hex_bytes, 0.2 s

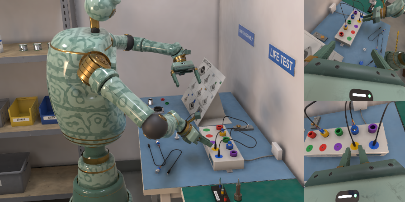R 213 815 1600, 77 62 18, 24 -1 -97, 24. L 159 649 1952, 25 63 -73, -95 0 -33, 110. Base. Camera 898, -2 35 93, 100 4 0

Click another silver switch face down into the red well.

7CF81463084C5D97A5996800800800800800800000800800800
